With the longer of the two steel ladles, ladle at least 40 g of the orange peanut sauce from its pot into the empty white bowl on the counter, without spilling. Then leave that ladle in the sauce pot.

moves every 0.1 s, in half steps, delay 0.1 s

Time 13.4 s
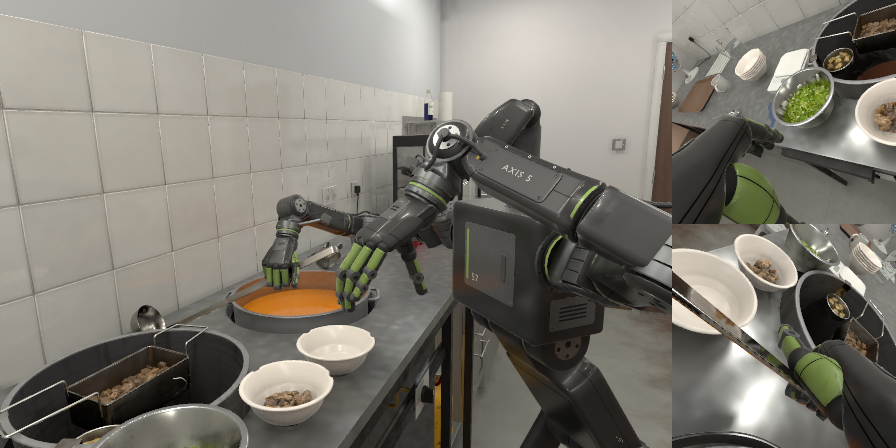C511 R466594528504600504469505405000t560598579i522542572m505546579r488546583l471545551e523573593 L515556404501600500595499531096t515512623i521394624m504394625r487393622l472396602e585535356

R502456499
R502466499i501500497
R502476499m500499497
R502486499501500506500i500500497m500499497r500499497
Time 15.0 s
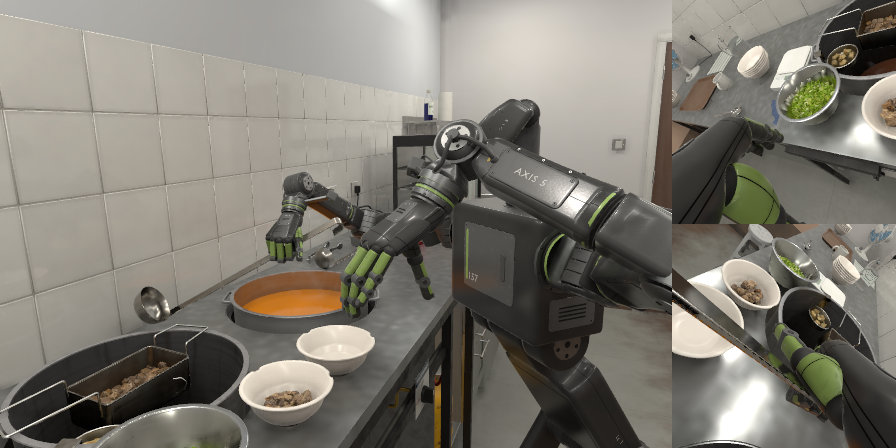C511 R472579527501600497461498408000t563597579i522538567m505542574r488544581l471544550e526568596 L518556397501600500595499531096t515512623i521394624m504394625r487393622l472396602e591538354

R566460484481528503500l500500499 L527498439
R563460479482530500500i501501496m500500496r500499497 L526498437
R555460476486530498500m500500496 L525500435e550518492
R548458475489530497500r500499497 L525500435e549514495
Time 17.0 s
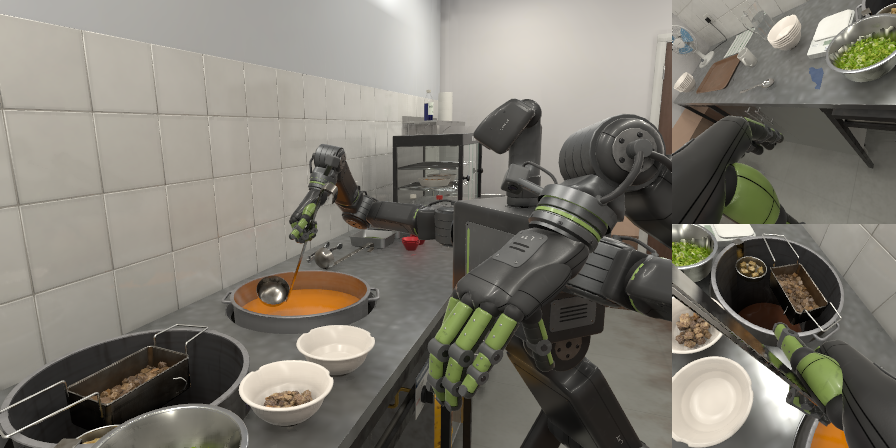C511 R486569512530592475406524475000t563597579i522536565m505539572r488541578l471543548e519559591 L535557349500600500595500531096t515512623i521394624m504394625r487393622l472396602e620552351

R498570517496500500500i500501496
R498564514496500500500
R499552512496500500500r500499497
R500538509r500499497l500500499
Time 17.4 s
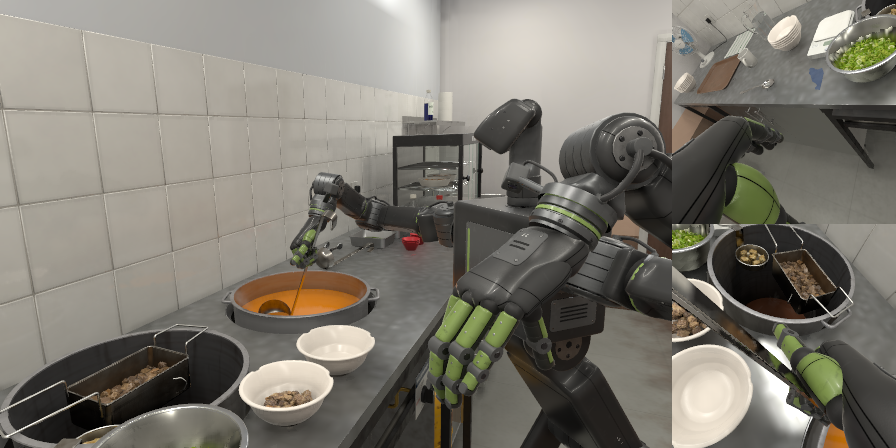C511 R485584515531591471406524474000t563597579i522536565m505539572r488540578l471543548e528563598 L535557349500600500595500531096t515512623i521394624m504394625r487393622l472396602e620552351

R499518507
R500496504500500500500r500499497
R500474504498500501500i500502496m500501495
R499458507498500501500r500499496
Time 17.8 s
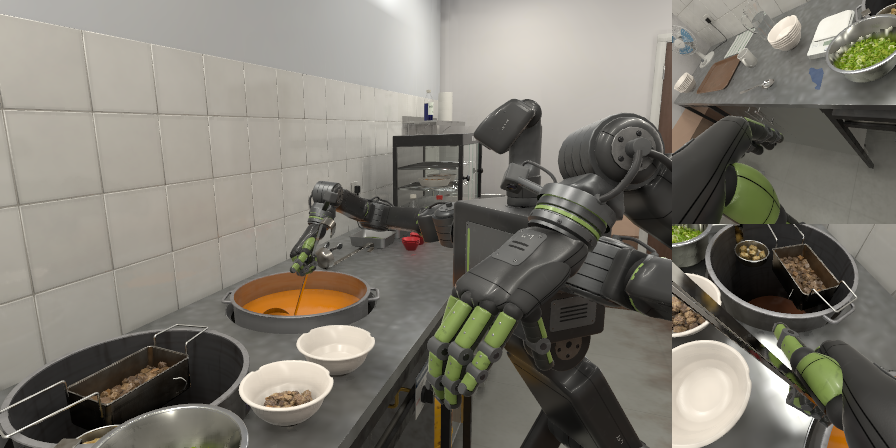C511 R485584516531590469407524473000t563597579i522536564m505538571r488540577l471543547e529563599 L535557350501600500595499531096t515512623i521394624m504394625r487393622l472396602e620552351

R499448512498500501500
R499438512498500501500
R497432513500500500500
R497430513500500500500
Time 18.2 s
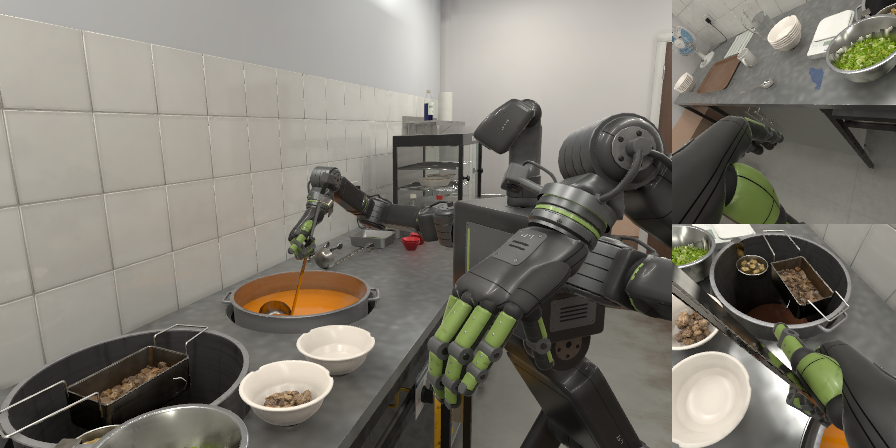C511 R484572518533588465407524473000t563598579i522535564m505538571r488539577l471543547e528561598 L535557350500600500595500531096t515512623i521394624m504394625r487393622l472396602e620552351

R497432515497500499500
R493436522494500501500 L503498501
R490438528491502500500
R487438531491504500500
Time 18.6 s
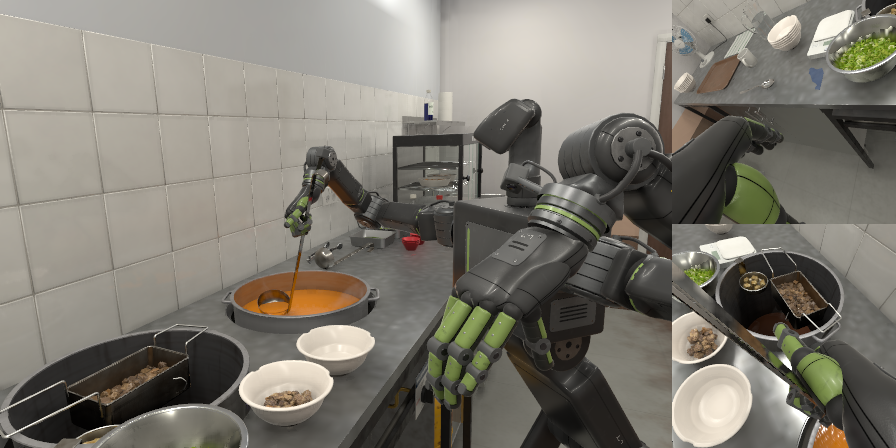C511 R482558522534584458407524472000t563598579i522535564m505538571r488539577l471543547e526559597 L535557350501600500595499531096t515512623i521394624m504394625r487393622l472396602e620552351

R483440529491506500500
R481442528489508501500t502498501m500501495e491484491
R480442526489510501500e492484493
R480440526489512501500e488486490
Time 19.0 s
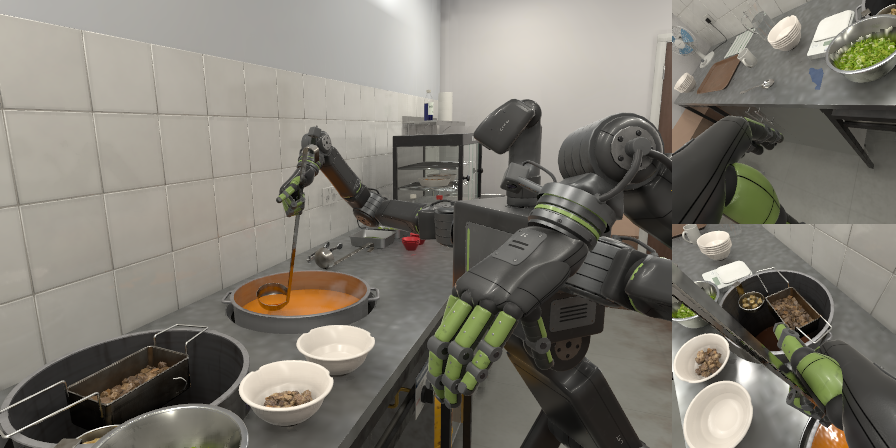C511 R478545528533578447406522475000t562598579i522535564m505538571r488539577l471543547e525556596 L535557350500600500595499531096t515512623i521394624m504394625r487393622l472396602e620552351

R480440526489514501500e487484489
R480442526490516503500e487482489
R480442526490516503500e487484489
R479442524488516504500e487478489
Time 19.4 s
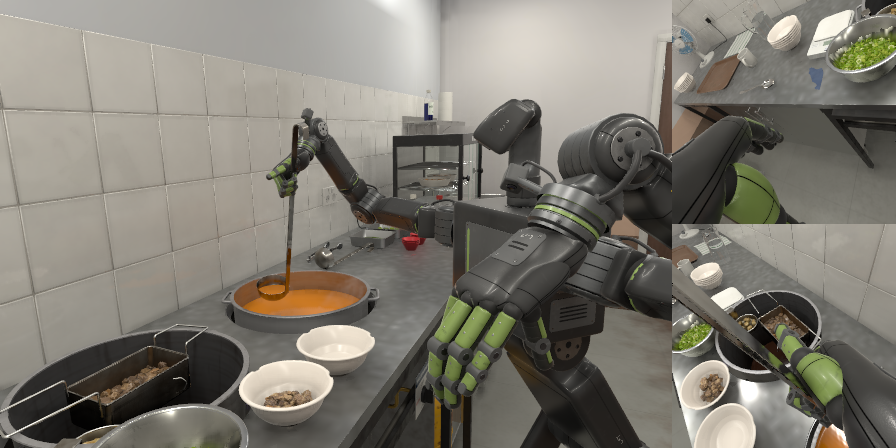C511 R472533534526572435403520483000t561598579i522535564m505538571r488539577l471543547e523554594 L535557350500600500595500531096t515512623i521394624m504394625r487393622l472396602e620552351

R479442524488518504500
R478442527488520504500l500500499
R481442528488520504500
R481444528490520503500
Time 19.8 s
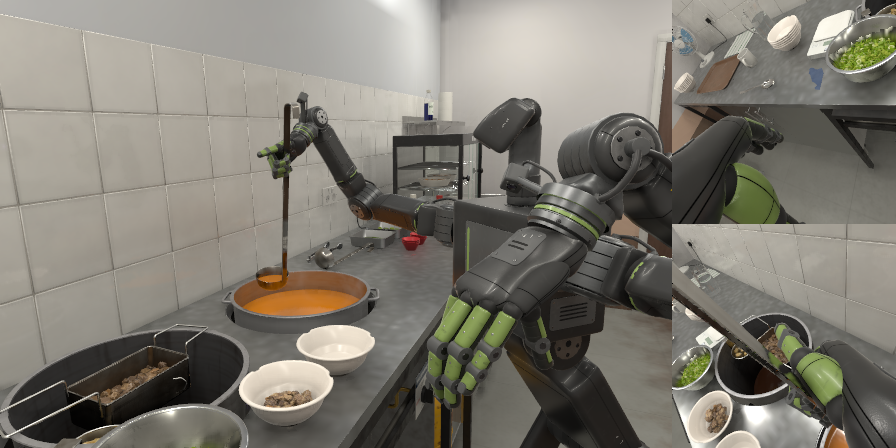C511 R467520539515563424402518495000t562598579i522535564m505538571r488539577l471543547e521550592 L535557350501600500595499531096t515512623i521394624m504394625r487393622l472396602e620552351

R482448525490520503500m500501495
R484454522492520502500
R490464516495516503500r500500496
R495474512497510504500
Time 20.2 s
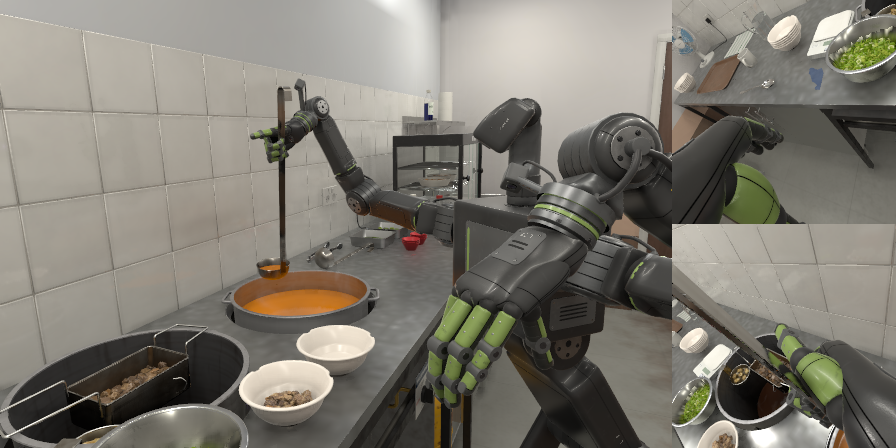C511 R462511544504557418402518507000t562598579i522535564m505537570r488539576l471543546e520546590 L535557350501600500595499531096t515512623i521394624m504394625r487393622l472396602e620552351

R499484507499506503500
R502490504503502501500
hold
R504498500504500500500
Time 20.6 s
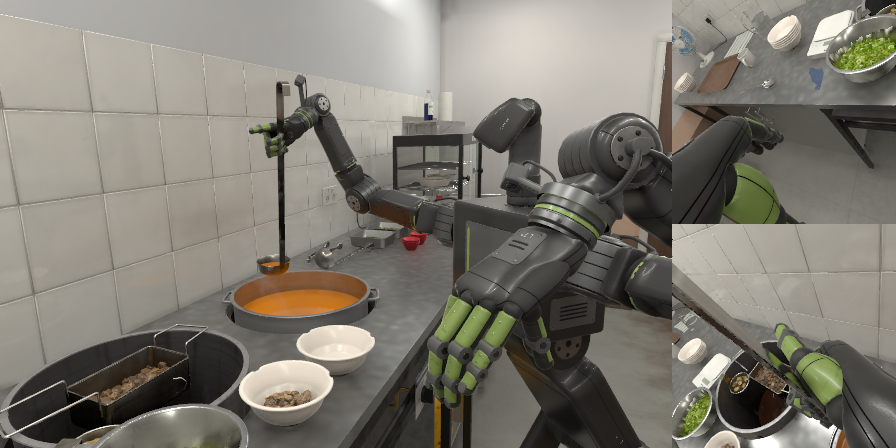C511 R461509545502556417402517510000t562598579i522535564m505537570r489539576l471543546e520545590 L535557350501600500595500531096t515512623i521394624m504394625r487393622l472396602e620552351

hold
hold
Rr500500496
R503496501504500500500
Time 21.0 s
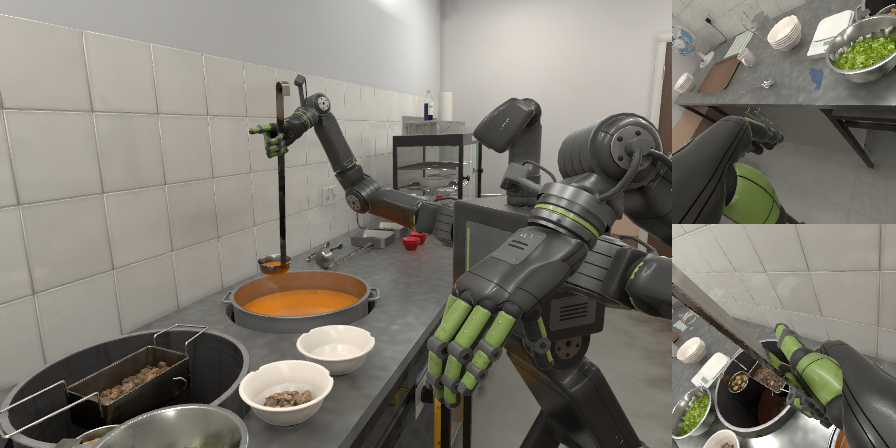C511 R462509545502556417402518510000t562598579i522535564m505537570r489538576l471543546e520545590 L535557350501600500595499531096t515512623i521394624m504394625r487393622l472396602e620552351

hold
hold
R504496498
hold
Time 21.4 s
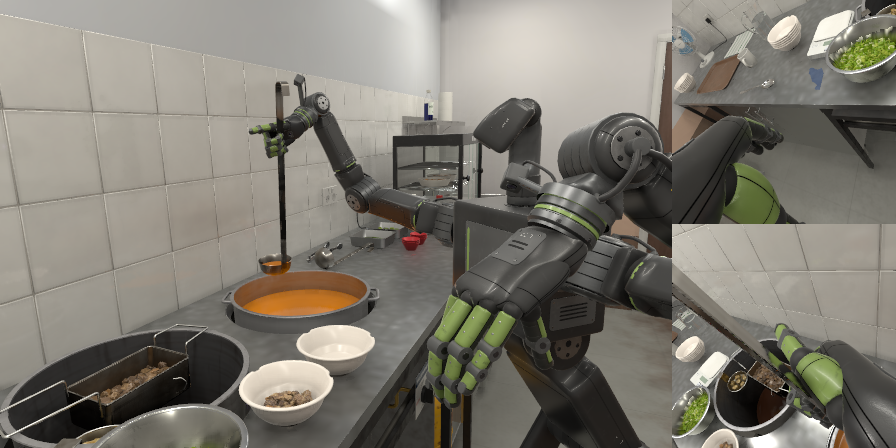C511 R461509545502557418402518510000t562598579i522535564m505537570r489538576l471543546e519545590 L535557350501600500595499531096t515512623i521394624m504394625r487393622l472396602e620552351

hold
hold
hold
hold
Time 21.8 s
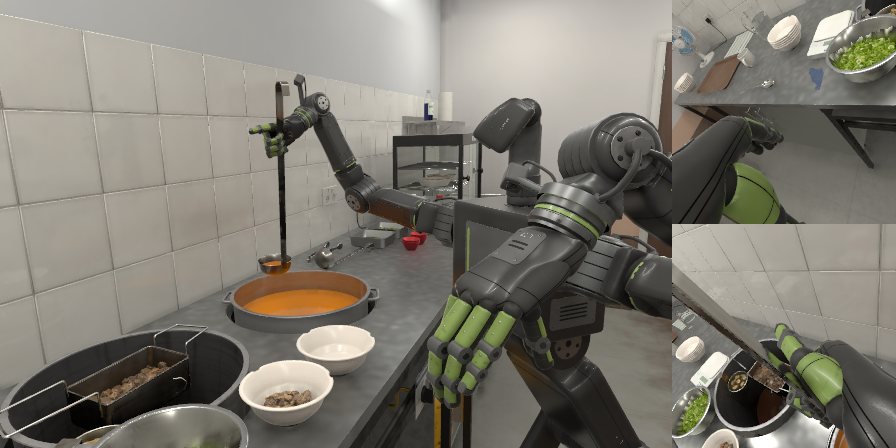C511 R461509545502557418402518510000t562598579i522535564m505537570r489538576l471543546e519545590 L535557350501600500595499531096t515512623i521394624m504394625r487393622l472396602e620552351

hold
hold
hold
hold
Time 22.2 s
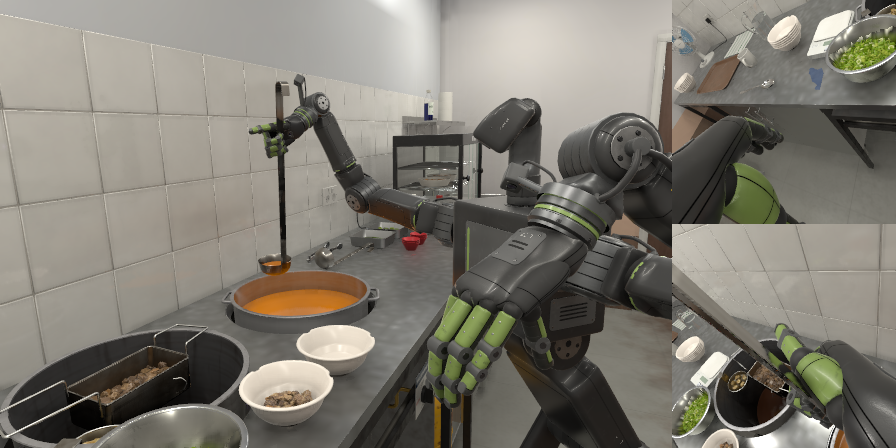C511 R461509545502557418402518510000t562598579i522535564m505537570r489538576l471543546e519545590 L535557350501600500595499531096t515512623i521394624m504394625r487393622l472396602e620552351

hold
hold
hold
hold
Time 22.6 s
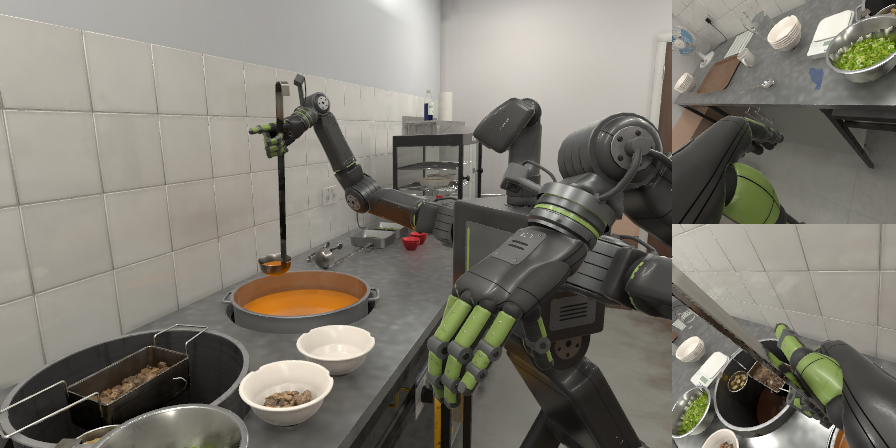C511 R461509545502557418402518510000t562598579i522535564m505537570r489538576l471543546e519545590 L535557350501600500595499531096t515512623i521394624m504394625r487393622l472396602e620552351

hold
hold
hold
hold
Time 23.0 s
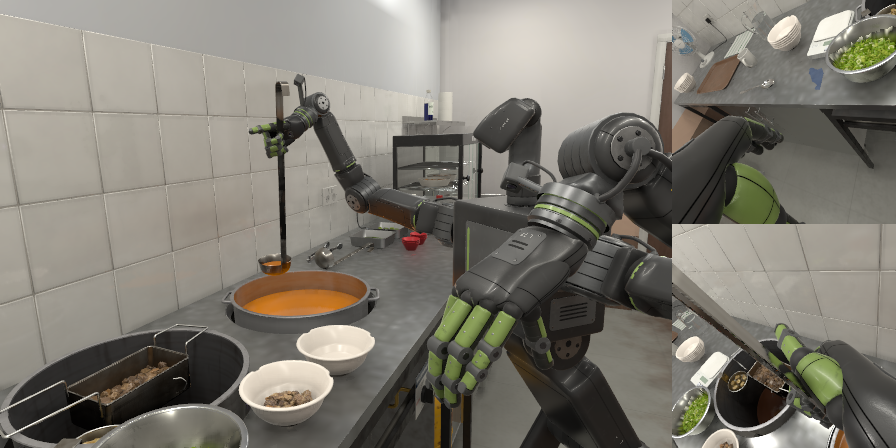C511 R461509545502557418402518510000t562598579i522535564m505537570r489538576l471543546e519545590 L535557350501600500595499531096t515512623i521394624m504394625r487393622l472396602e620552351

hold
hold
hold
hold
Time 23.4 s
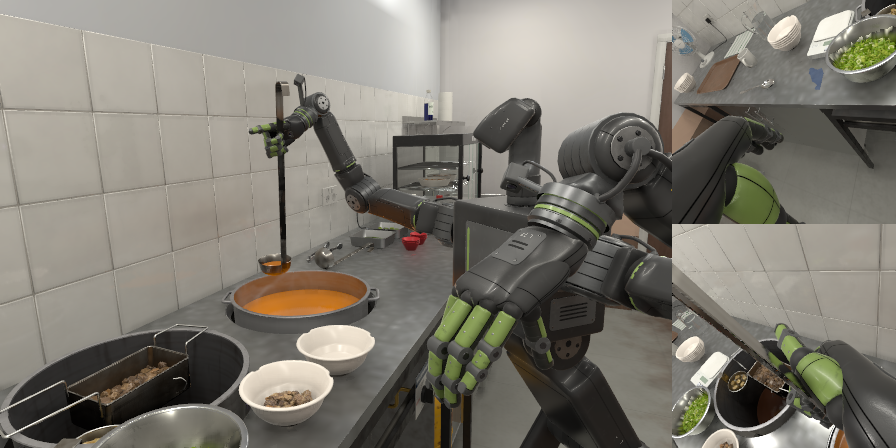C511 R461509545502557418402518510000t562598579i522535564m505537570r489538576l471543546e519545590 L535557350501600500595499531096t515512623i521394624m504394625r487393622l472396602e620552351

hold
hold
hold
hold
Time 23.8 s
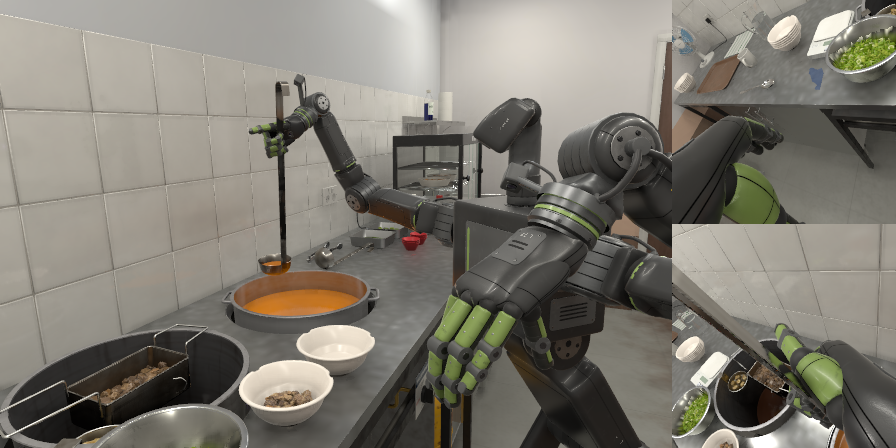C511 R461509545502557418402518510000t562598579i522535564m505537570r489538576l471543546e519545590 L535557350501600500595499531096t515512623i521394624m504394625r487393622l472396602e620552351

hold
hold
hold
hold
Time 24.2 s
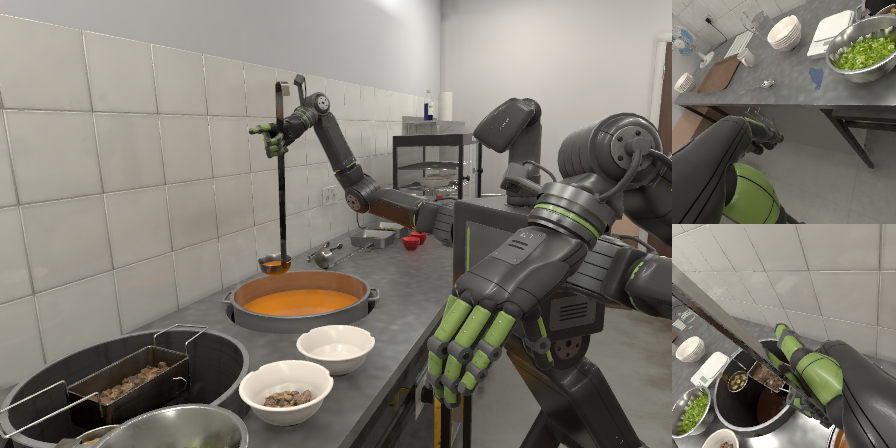C511 R461509545502557418402518510000t562598579i522535564m505537570r489538576l471543546e519545590 L535557350501600500595499531096t515512623i521394624m504394625r487393622l472396602e620552351

hold
hold
hold
hold
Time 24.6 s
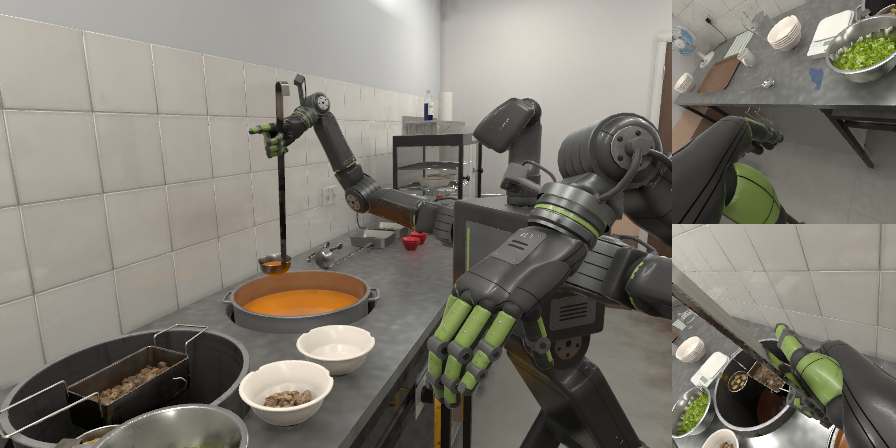C511 R461509545502557418402518510000t562598579i522535564m505537570r489538576l471543546e519545590 L535557350501600500595499531096t515512623i521394624m504394625r487393622l472396602e620552351

hold
hold
hold
hold
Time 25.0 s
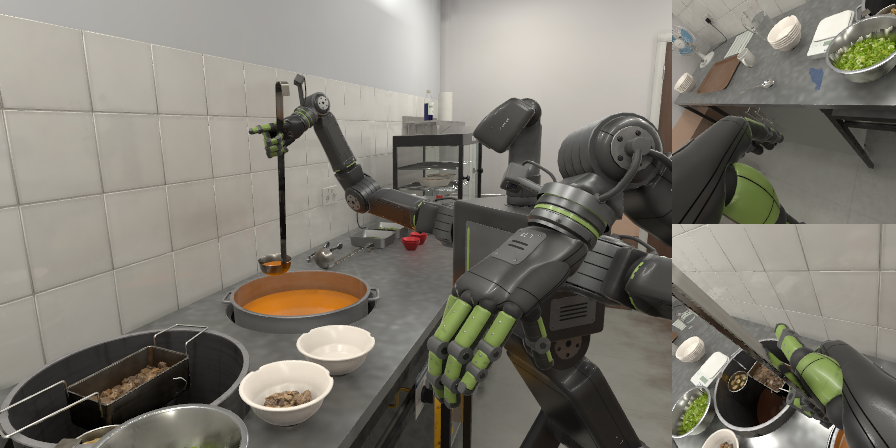C511 R461509545502557418402518510000t562598579i522535564m505537570r489538576l471543546e519545590 L535557350501600500595499531096t515512623i521394624m504394625r487393622l472396602e620552351

hold
hold
hold
hold
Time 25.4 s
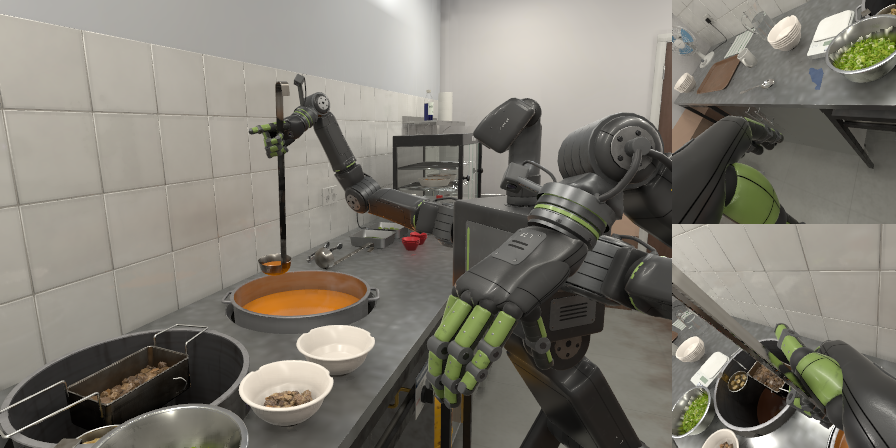C511 R461509545502557418402518510000t562598579i522535564m505537570r489538576l471543546e519545590 L535557350501600500595499531096t515512623i521394624m504394625r487393622l472396602e620552351

hold
hold
hold
hold
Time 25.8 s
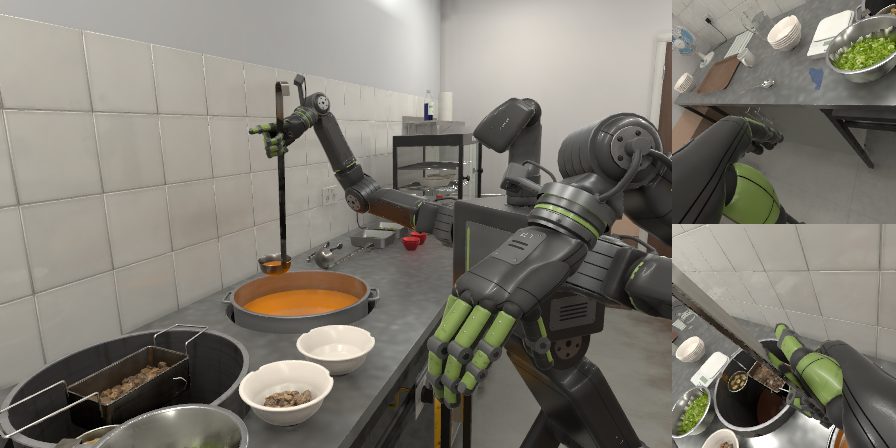C511 R461509545502557418402518510000t562598579i522535564m505537570r489538576l471543546e519545590 L535557350501600500595499531096t515512623i521394624m504394625r487393622l472396602e620552351

hold
hold
hold
hold
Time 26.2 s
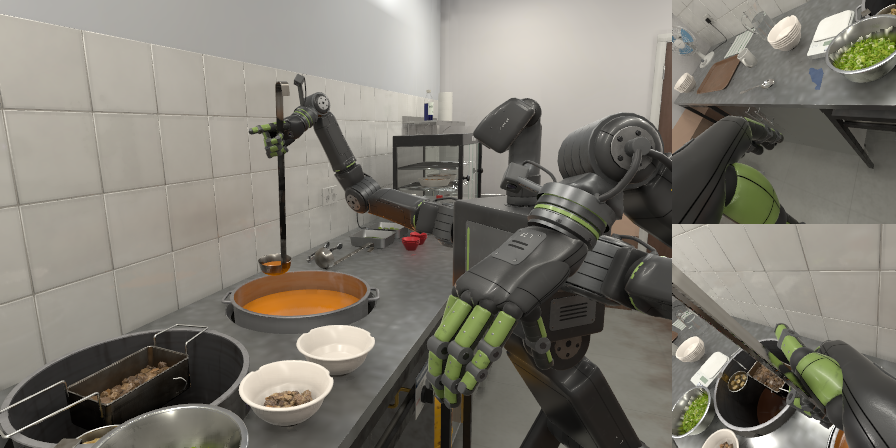C511 R461509545502557418402518510000t562598579i522535564m505537570r489538576l471543546e519545590 L535557350501600500595499531096t515512623i521394624m504394625r487393622l472396602e620552351

hold
hold
hold
hold
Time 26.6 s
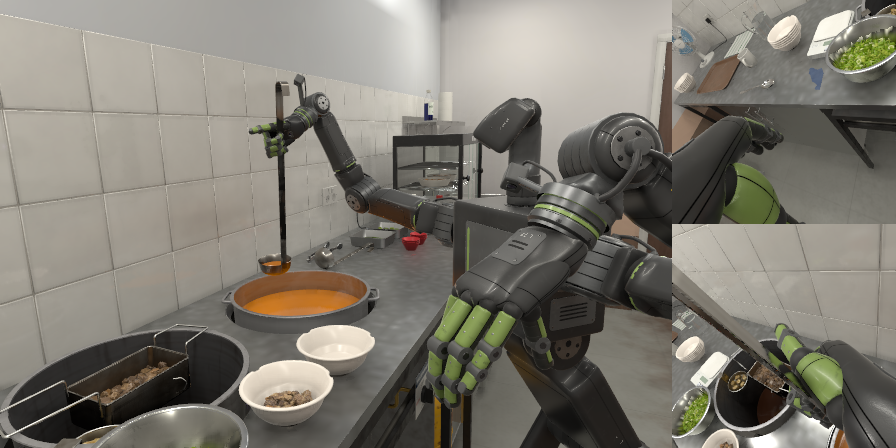C511 R461509545502557418402518510000t562598579i522535564m505537570r489538576l471543546e519545590 L535557350501600500595499531096t515512623i521394624m504394625r487393622l472396602e620552351

hold
hold
hold
hold
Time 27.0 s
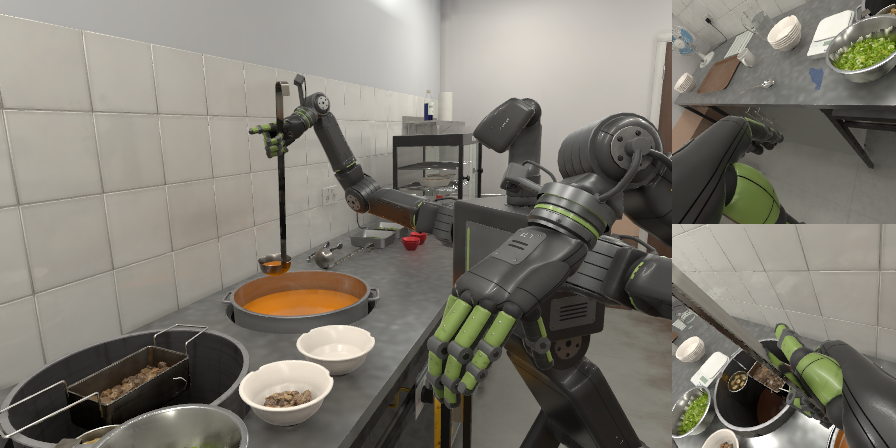C511 R461509545502557418402518510000t562598579i522535564m505537570r489538576l471543546e519545590 L535557350501600500595499531096t515512623i521394624m504394625r487393622l472396602e620552351

hold
hold
hold
hold
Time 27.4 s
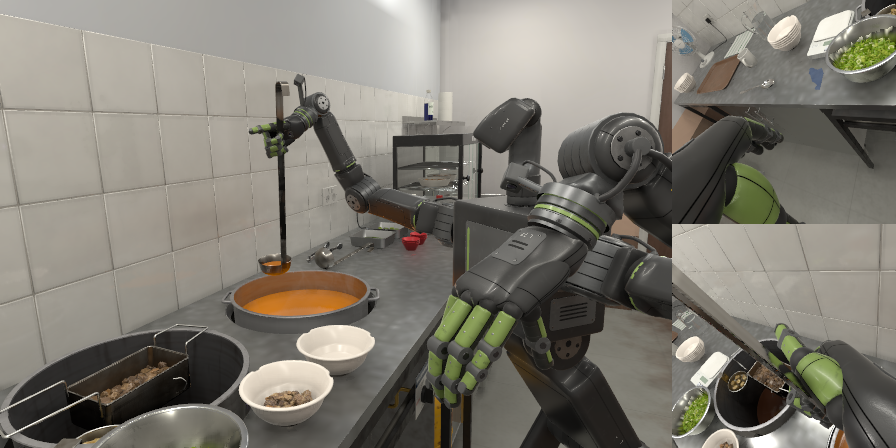C511 R461509545502557418402518510000t562598579i522535564m505537570r489538576l471543546e519545590 L535557350501600500595499531096t515512623i521394624m504394625r487393622l472396602e620552351

hold
hold
hold
hold
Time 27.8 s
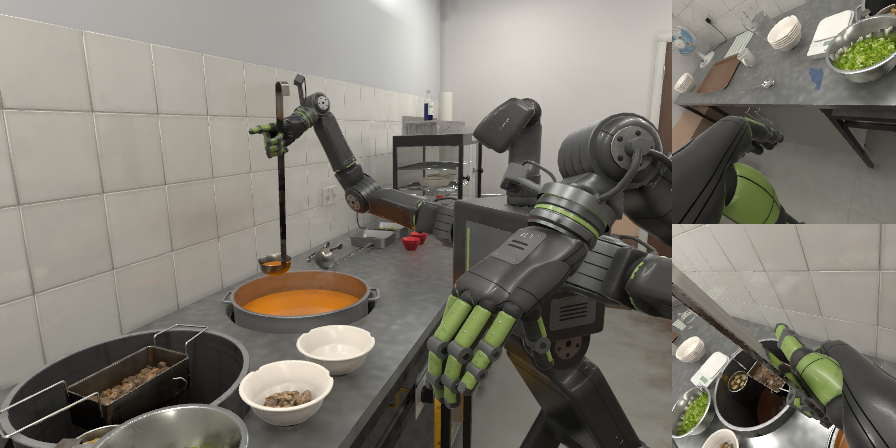C511 R461509545502557418402518510000t562598579i522535564m505537570r489538576l471543546e519545590 L535557350501600500595499531096t515512623i521394624m504394625r487393622l472396602e620552351

hold
hold
hold
hold
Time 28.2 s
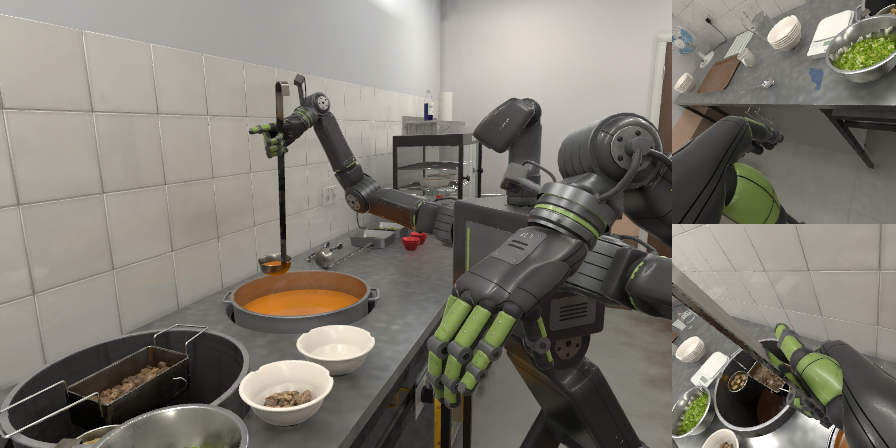C511 R461509545502557418402518510000t562598579i522535564m505537570r489538576l471543546e519545590 L535557350501600500595499531096t515512623i521394624m504394625r487393622l472396602e620552351

hold
hold
hold
hold
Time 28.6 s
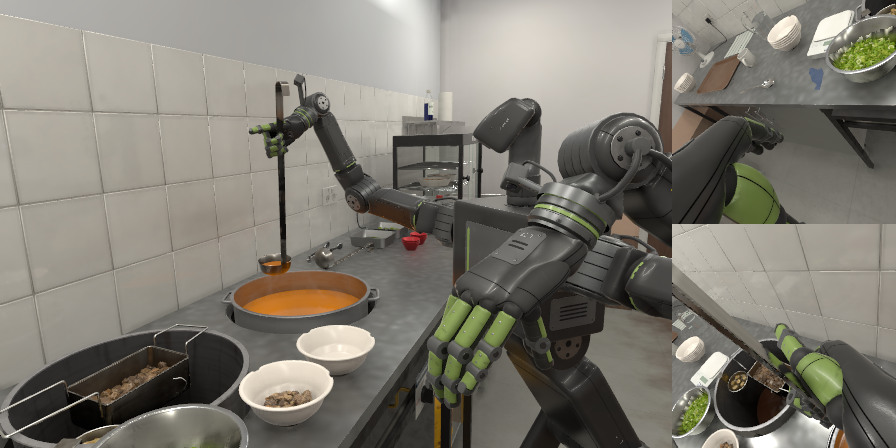C511 R461509545502557418402518510000t562598579i522535564m505537570r489538576l471543546e519545590 L535557350501600500595499531096t515512623i521394624m504394625r487393622l472396602e620552351

hold
hold
hold
hold
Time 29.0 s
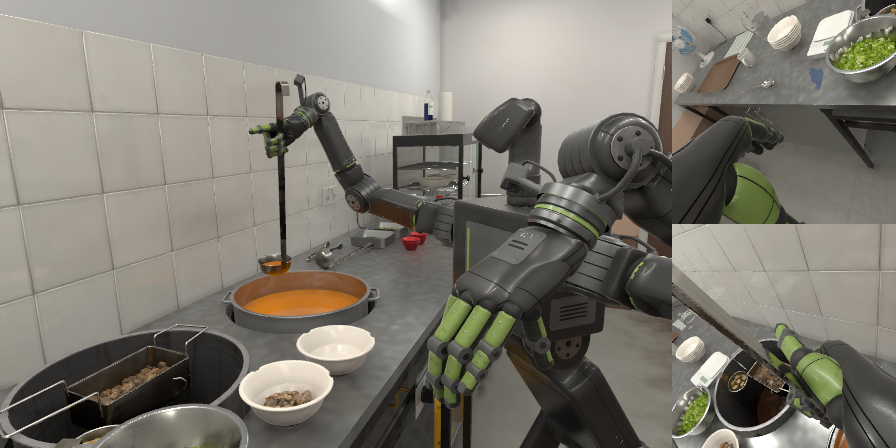C511 R461509545502557418402518510000t562598579i522535564m505537570r489538576l471543546e519545590 L535557350501600500595499531096t515512623i521394624m504394625r487393622l472396602e620552351

hold
hold
hold
hold
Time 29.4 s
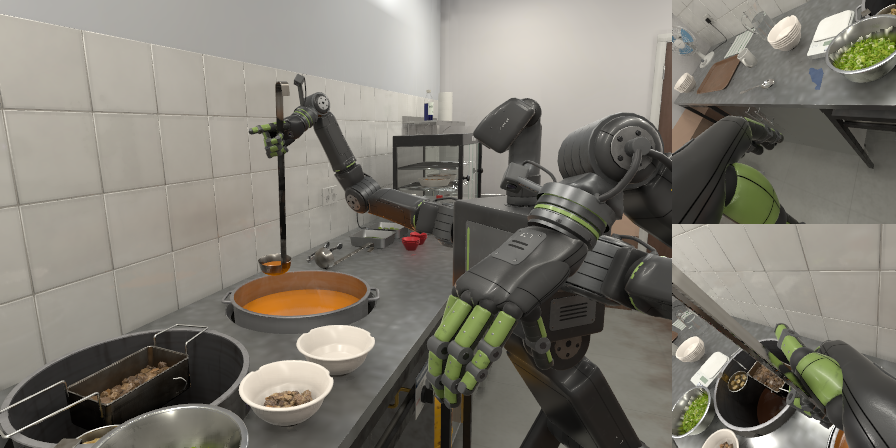C511 R461509545502557418402518510000t562598579i522535564m505537570r489538576l471543546e519545590 L535557350501600500595499531096t515512623i521394624m504394625r487393622l472396602e620552351

hold
hold
hold
hold
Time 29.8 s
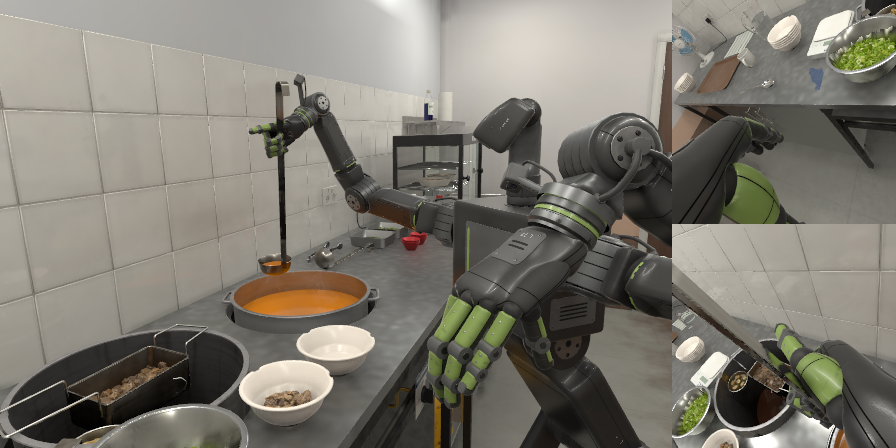C511 R461509545502557418402518510000t562598579i522535564m505537570r489538576l471543546e519545590 L535557350501600500595499531096t515512623i521394624m504394625r487393622l472396602e620552351

hold
hold
hold
hold
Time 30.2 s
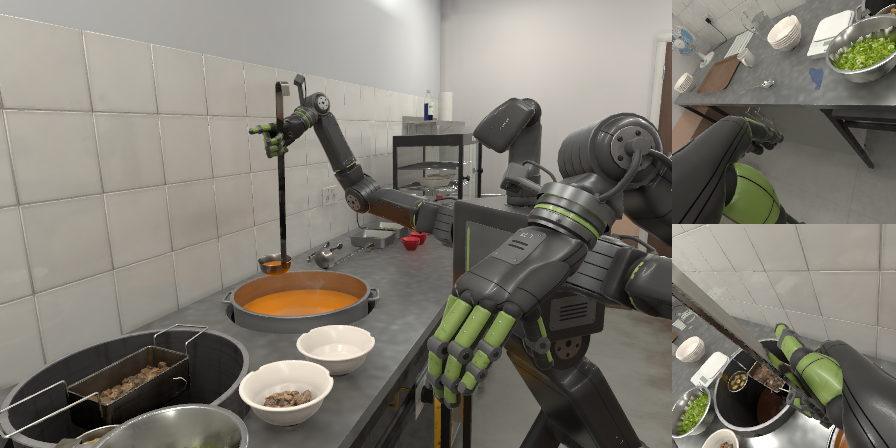C511 R461509545502557418402518510000t562598579i522535564m505537570r489538576l471543546e519545590 L535557350501600500595499531096t515512623i521394624m504394625r487393622l472396602e620552351

hold
hold
hold
hold
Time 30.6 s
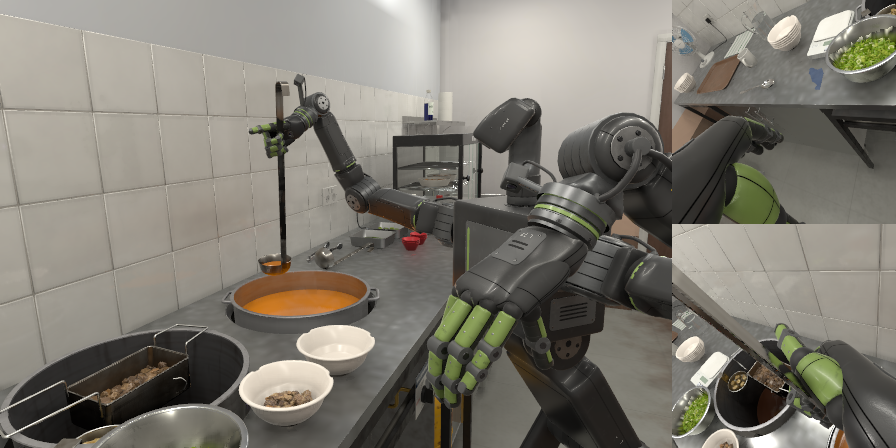C511 R461509545502557418402518510000t562598579i522535564m505537570r489538576l471543546e519545590 L535557350501600500595499531096t515512623i521394624m504394625r487393622l472396602e620552351

hold
R508496494503498501500
R514498484
R522498473504496500500
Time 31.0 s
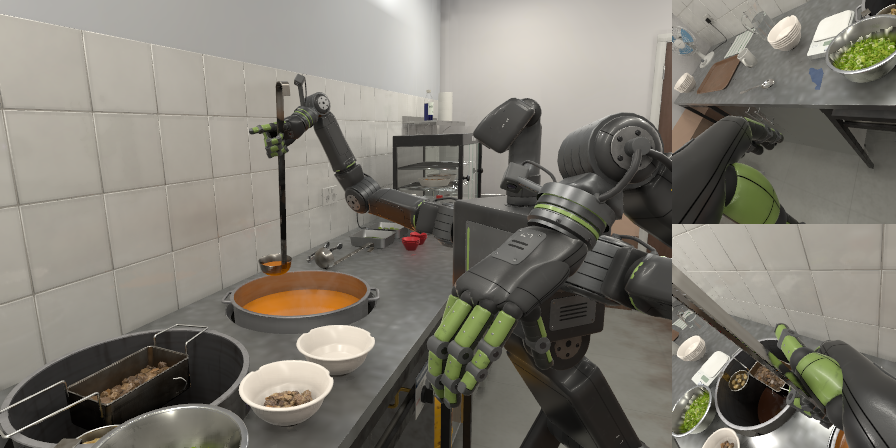C511 R462509543503557418402518509000t562598579i522535564m505537570r489538576l471543546e519545590 L535557350501600500595499531096t515512623i521394624m504394625r487393622l472396602e620552351

R528498463504494500500
R535498450504492500500
R542500438504490500500e498502496
R550500427504488500500
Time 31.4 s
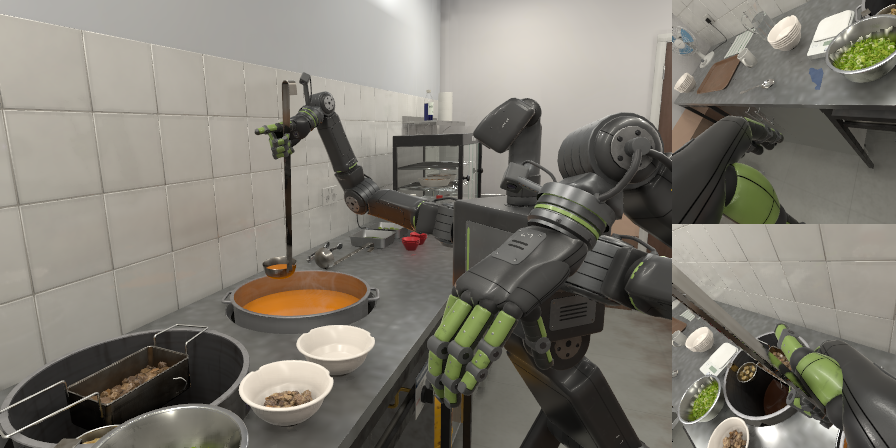C511 R469510532508558419402519504000t562598579i522535564m505537570r489538576l471543546e519546589 L535557350501600500595499531096t515512623i521394624m504394625r487393622l472396602e620552351

R556500421504486500500
R559500418505486502500
R560500415505486502500
R560500415504486500500
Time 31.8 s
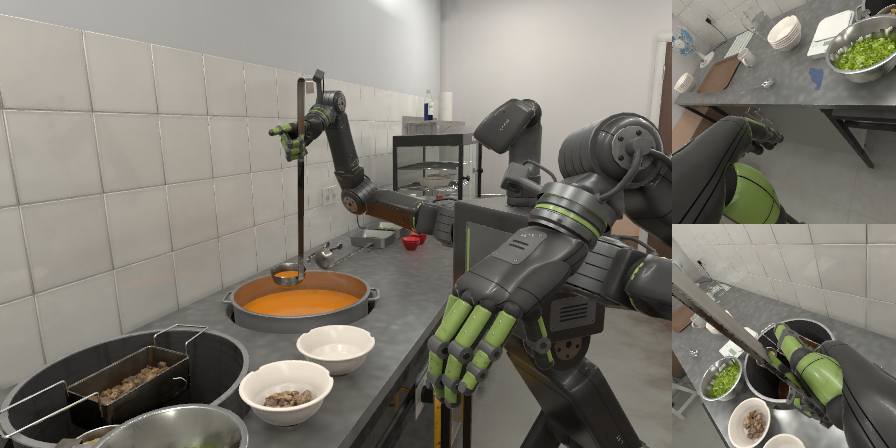C511 R481511514516559421402519494000t562598579i522535564m505537570r489538576l471543546e515545585 L535557350500600500595500531096t515512623i521394624m504394625r487393622l472396602e620552351

R560500415504486500500
R560502415505486502500e478482466
R561502417505486502500
R561500417504484500500
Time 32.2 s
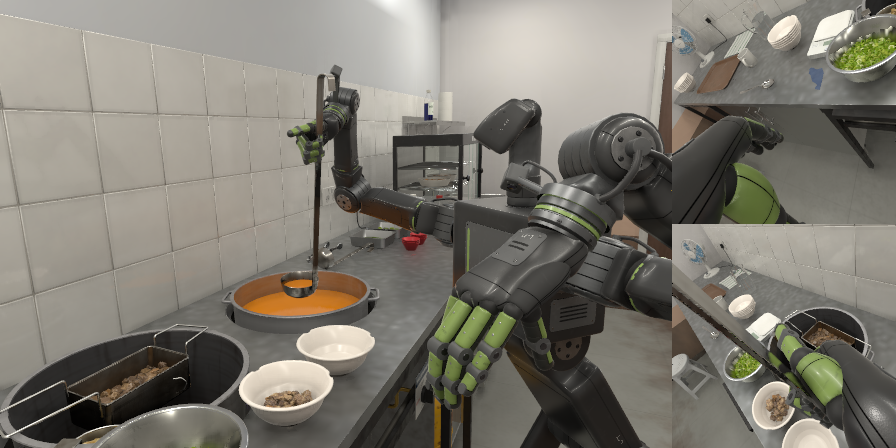C511 R494512494524560424403519484000t562598579i522535564m505537570r489538576l471543546e510541578 L535557349501600500595499531096t515512623i521394624m504394625r487393622l472396602e620552351

R561500417504484500500
R559502418505486502500
R559500418505486502500
R558500420505486502500
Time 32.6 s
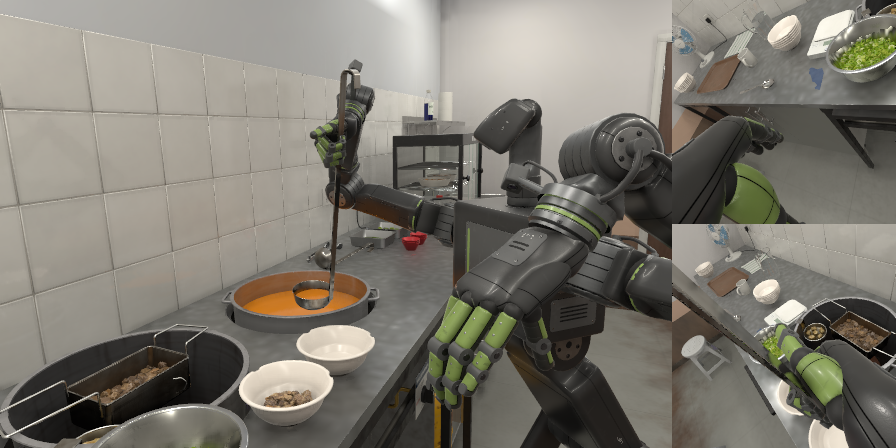C511 R507512475533562429406521474000t562598579i522535564m505537570r489538576l471543546e504536565 L535557349501600500595499531096t515512623i521394624m504394625r487393622l472396602e620552351

R554500427504488500500
R547500439504490500500
R539500453504490503500
R525498469
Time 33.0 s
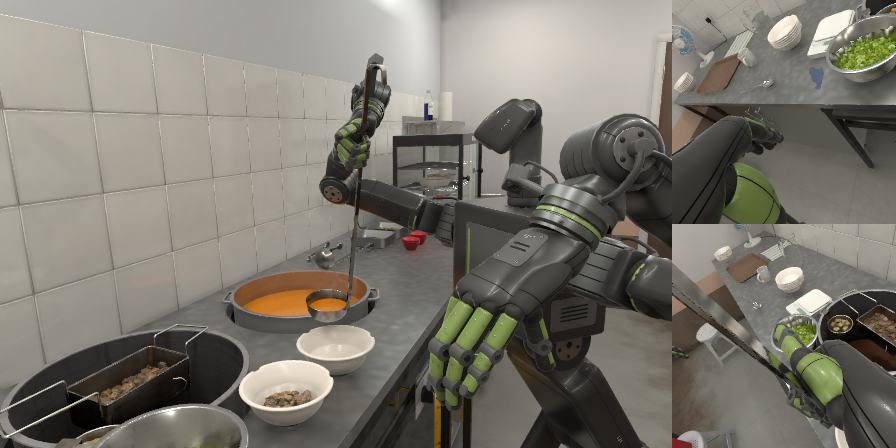C511 R517513460539563433408522466000t562598579i522535564m505537570r489538576l471543546e501532552 L535557349500600500595499531096t515512623i521394624m504394625r487393622l472396602e620552351

R517498480504496503500
R514504484506498503500
R514512479510500506500
R521524462518500509500
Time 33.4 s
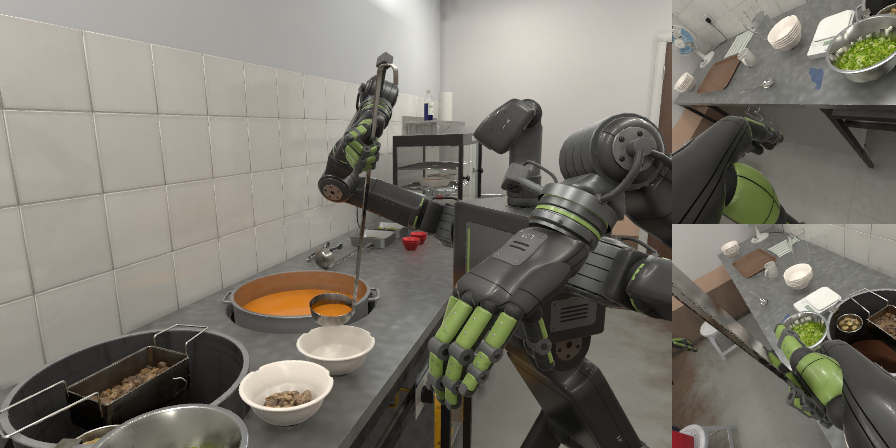C511 R520515455540565435409521466000t562598579i522535564m505537570r489538576l471543546e501529547 L535557349500600500595500531096t515512623i521394624m504394625r487393622l472396602e620552351

R528538445524500512500
R533550433530500514500e511464429
R535558432532500515500e514466423
R532564436532500515500r500499496e517472419
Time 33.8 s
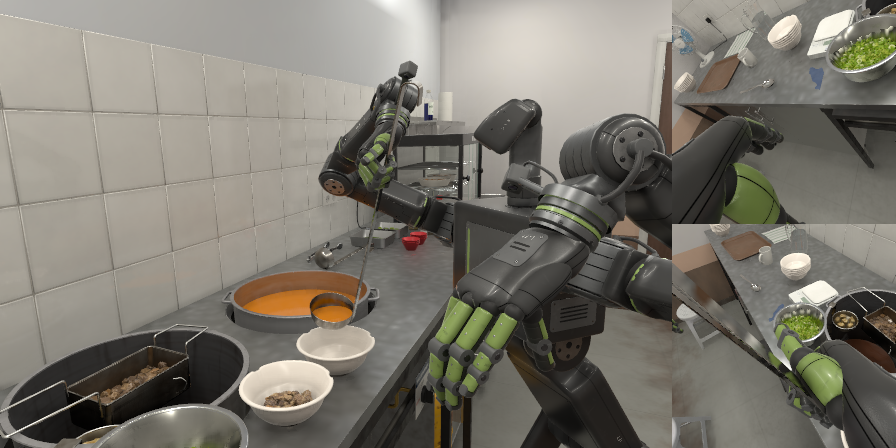C511 R526527440534579449407521469000t562598579i522535564m505537570r489538576l471543546e503523531 L535557349501600500595499531096t515512623i521394624m504394625r487393622l472396602e620552351

R530568440532500517500e520478417
R528572445532500517500e529472422
R527576448532500515500e537466429
R525578453532500515500l499500499e537478424
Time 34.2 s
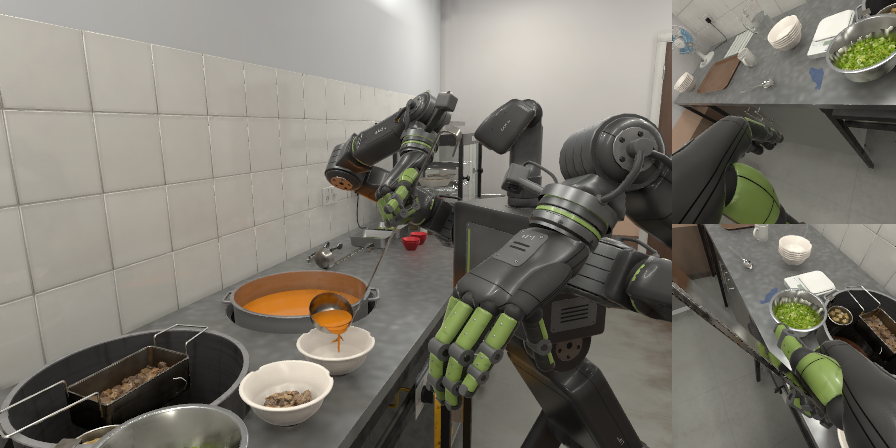C511 R532544427526591468405518473000t562598579i522535564m505537570r489538576l471543546e508517515 L535557349500600500595499531096t515512623i521394624m504394625r487393622l472396602e620552351

R525580458533500517500e541484422
R522580464531500516500e550474431
R517572471528500515500e553472441
R510552481522500511500e540484452
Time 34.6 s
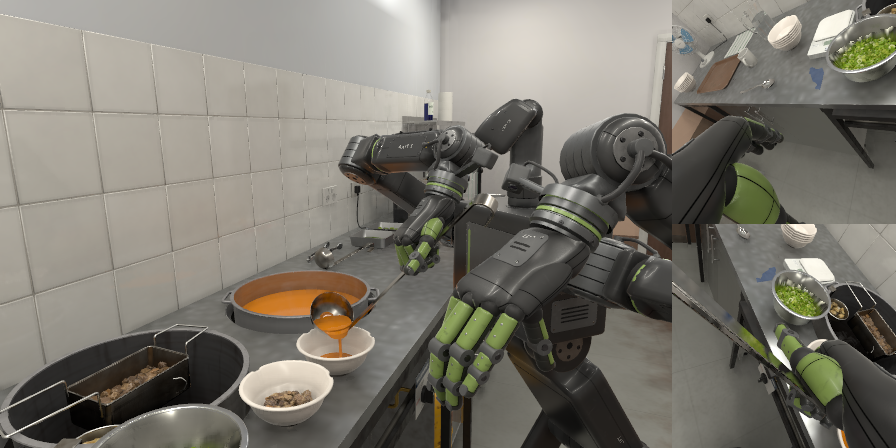C511 R535562419518598488404515476000t562598579i522535564m505537570r489538576l470542546e517513500 L535557349500600500595500531096t515512623i521394624m504394625r487393622l472396602e620552351

R507532492515500508500e525498465
R504514498e514502479
R502502504e510500488
R500496504505500504500e507498492
